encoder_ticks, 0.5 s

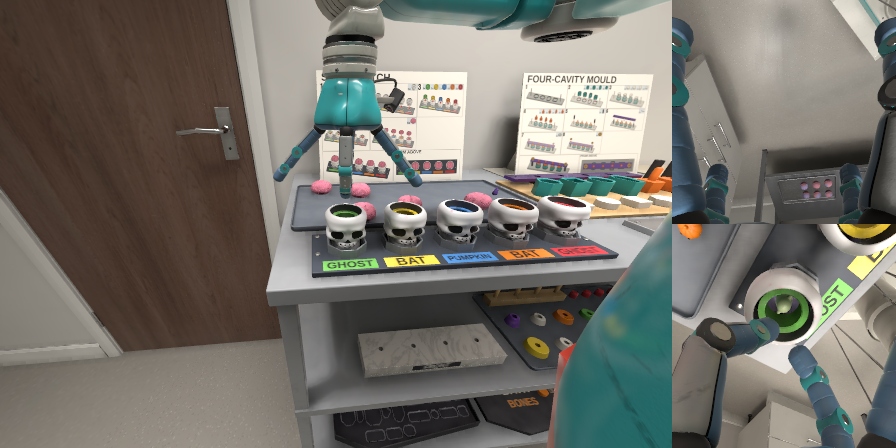R joints 68 73 -63 127 91 -88 -64, 362 -271 110, 0 0 -100, -69 73 0, 14, tips 0 -14 123, 94 0 110, 0 14 123, -96 0 109. L joints 91 88 -69 110 -69 99 -46, 396 370 265, 0 0 -100, 0 -100 0, 126, tips 0 73 123, 73 0 123, 0 -73 123, -73 0 123. Torso joints 473. Base. Head -41 29. Camera 145 -60 214, 66 -58 -48, -66 -75 0
2826,2880,1331,3499,3084,1051,1316,14,0,-14,123,94,0,110,0,14,123,-96,0,109,3087,3053,1264,3297,1263,3170,1521,126,0,73,123,73,0,123,0,-73,123,-73,0,123,473,0,0,2048,1577,2373

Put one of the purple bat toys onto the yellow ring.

2806,2927,1340,3516,3091,1064,1319,20,0,-17,123,96,0,109,0,17,123,-96,0,109,3088,3053,1264,3298,1264,3170,1522,126,0,73,123,73,0,123,0,-73,123,-73,0,123,473,0,0,2048,1577,2373
